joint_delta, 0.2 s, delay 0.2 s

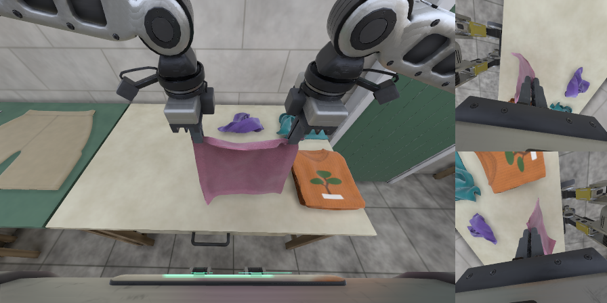R joints 88 46 -73 125 94 -102 -9, 353 -150 1084, 7 1 -100, -100 4 -7, 4. L joints 122 28 -110 118 110 -73 -8, 357 67 1084, 6 -2 -100, 100 -2 6, 4. Torso joints 469. Base. Head 0 52. Camera 115 0 1335, 62 0 -79, 0 -100 0

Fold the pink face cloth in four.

R557501486506544494504496 L530505518510523474510496 B500500500
